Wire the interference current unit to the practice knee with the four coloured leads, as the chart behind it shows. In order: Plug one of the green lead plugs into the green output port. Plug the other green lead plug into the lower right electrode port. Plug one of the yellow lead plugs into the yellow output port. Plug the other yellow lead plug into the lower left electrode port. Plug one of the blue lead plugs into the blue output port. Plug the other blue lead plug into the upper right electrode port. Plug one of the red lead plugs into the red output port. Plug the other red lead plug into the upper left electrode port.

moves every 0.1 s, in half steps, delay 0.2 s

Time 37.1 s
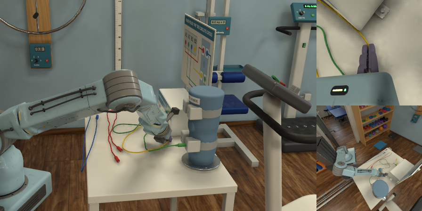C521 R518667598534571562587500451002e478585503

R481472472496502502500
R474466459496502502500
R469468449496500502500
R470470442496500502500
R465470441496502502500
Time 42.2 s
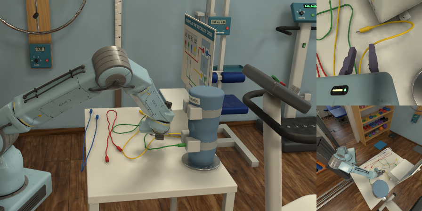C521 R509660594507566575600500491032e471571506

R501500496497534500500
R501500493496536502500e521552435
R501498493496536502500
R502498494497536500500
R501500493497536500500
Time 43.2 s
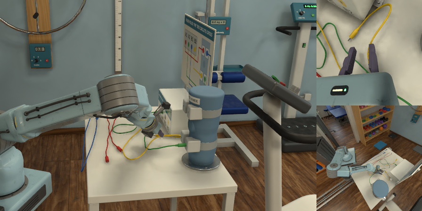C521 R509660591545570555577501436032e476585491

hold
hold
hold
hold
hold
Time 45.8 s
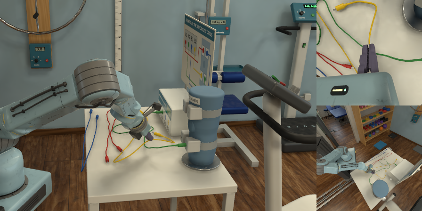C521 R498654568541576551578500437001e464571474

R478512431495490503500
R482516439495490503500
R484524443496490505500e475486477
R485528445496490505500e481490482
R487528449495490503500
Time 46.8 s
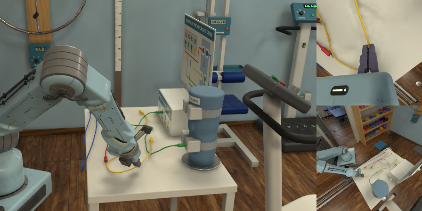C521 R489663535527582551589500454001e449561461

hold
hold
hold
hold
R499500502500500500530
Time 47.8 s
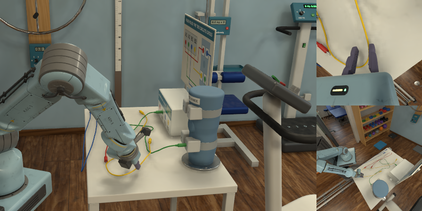C521 R489664535526582551589500455031e449561461

R501500498
R505496497
R509490495
R509478495
R508468496
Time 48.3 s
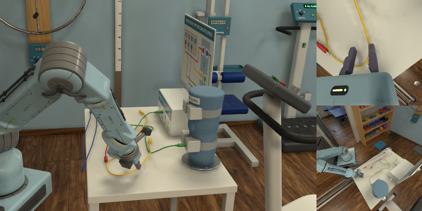C521 R490663534526582551589500455031e448560462

R507468498
R504476498
R500488500
R500496500
hold
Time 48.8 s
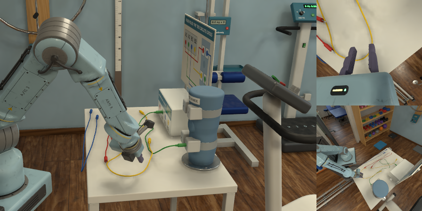C521 R491656533526582551589500454031e443548474

hold
R500500503
R502492514500498500500
R506482531503492500500
R513470554507486498500
R518464576508482496500
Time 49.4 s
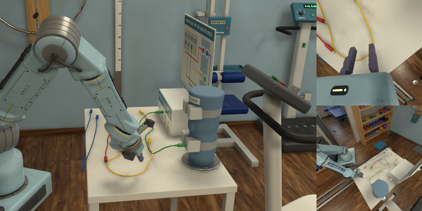C521 R491655534526582551589500455031e443547476

R519470592508480496500
R520480603511478496500
R523494606512476497500
R523504606512476497500
R521516602512476497500
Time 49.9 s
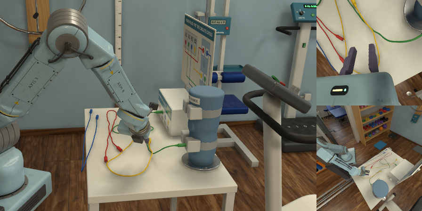C521 R496648556519577561596500471031e447546490

R519526595512478497500
R514540578511478499500
R506546559510480500500
R504540534508486499500
R502526517506490499500
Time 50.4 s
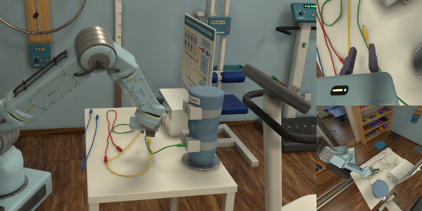C521 R501653582505569572600500493031e462560501

R499512504
R499504502
hold
hold
hold
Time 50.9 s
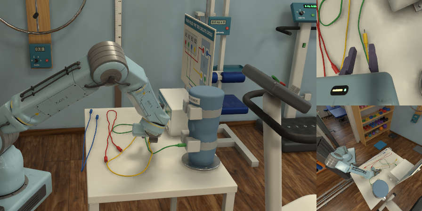C521 R501660587499566575600501501031e468568503

R498506512501502498486
R497514523500504500500
R496522530500506500500
R498526532
R504522521500502500500
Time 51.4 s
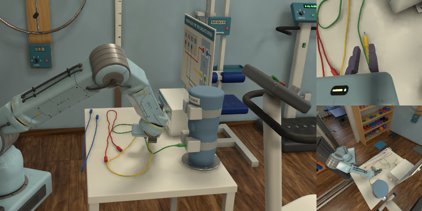C521 R501663591501566575600500498017e471571504

R510514510
R512508502
R510510500
R507510501
R503508500
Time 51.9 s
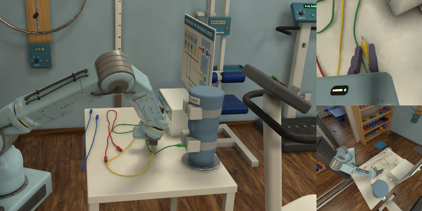C521 R503666594502566575600500498017e473574506

R500504500
hold
hold
R500502500500500500483
hold
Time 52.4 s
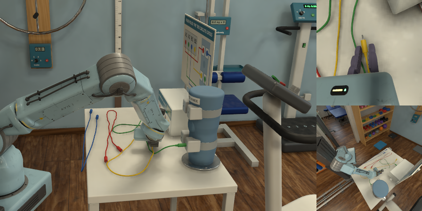C521 R503668594502566575600500498017e474576506

hold
hold
hold
hold
hold
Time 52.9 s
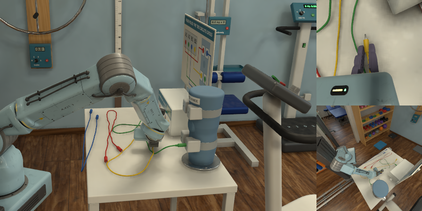C521 R503668594502566575600500498011e474576506

hold
R500490497497506500500
R501478496494510501500
R500460497492518501500
R500450500489524501500
R496448505488528503500
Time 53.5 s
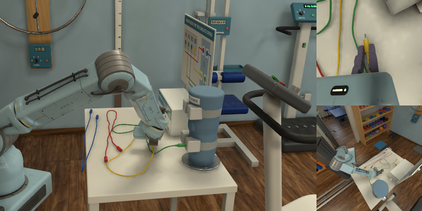C521 R503664594506568573600500492011e470570507

R496452512488530503500
R492462519486532504500
R492468522486532504500
R491476524486530504500
R494484521488528506500
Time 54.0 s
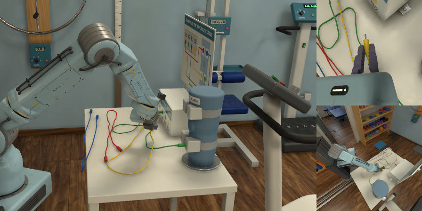C521 R502653596521575562595501467011e459556517

R494490521489528504500e440476585
R492496519491528505500e446486577
R492498519495530503500
R491498524497530500500
R492502522501532496500
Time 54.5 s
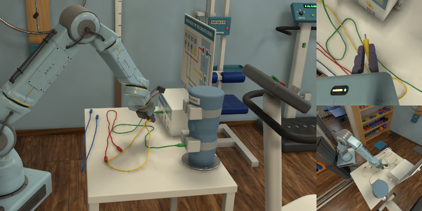C521 R500648602533582546581501441011e439547544

R493502525505532494500
R492504522508530491500e505506504
R492506522508530491500e510510503
R494510523508530491500e507514513
R491514524506532489500
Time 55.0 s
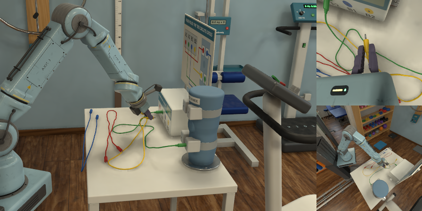C521 R498648609550579537560500420011e436548550

R497516523506532487500
R508518519504530488500
R523520516504530488500
R538520513504528488500
R542518508502524491500
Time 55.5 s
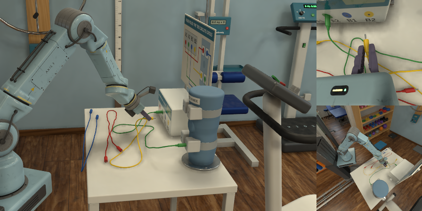C521 R498652614565572526537500407011e436553558

R533512503501516493500
R517506501501508496500
hold
hold
R500500500
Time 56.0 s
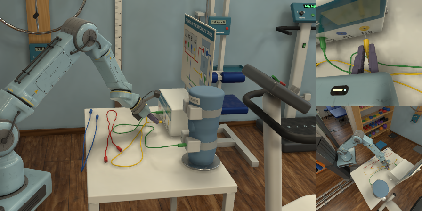C521 R506656616574566514519500402011e438560566

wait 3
R502500501
R506502502
R509506502
R512506502
R510504503
